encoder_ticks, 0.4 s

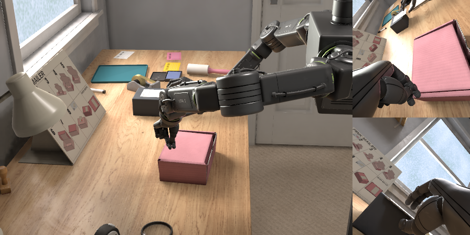R joints 55 62 -103 76 -73 -54 163, 604 -421 829, 84 -1 -54, 54 -1 84, 26, tips 12 20 104, 20 58 106, 5 58 105, -8 34 56, -18 33 50. L joints 96 41 -115 99 96 -38 -8, 521 107 881, -5 9 -99, -47 87 10, 0, tips 12 -53 96, 18 -37 103, 4 -31 99, -9 -36 47, -18 -35 43. Torso joints 698. Base. Camera 306 1399 1590, 14 -89 -43, -99 -14 -2
2672,2757,882,2913,1216,1439,3903,26,12,20,104,20,58,106,5,58,105,-8,34,56,-18,33,50,3145,2516,736,3174,3141,1621,1958,0,12,-53,96,18,-37,103,4,-31,99,-9,-36,47,-18,-35,43,698,0,0,2048

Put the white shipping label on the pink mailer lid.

2672,2741,887,2891,1218,1441,3904,26,12,20,104,20,58,106,5,59,105,-8,34,56,-17,33,50,3145,2516,736,3174,3142,1621,1957,0,16,-64,89,14,-25,97,3,-27,96,-9,-36,47,-18,-36,43,698,0,0,2048
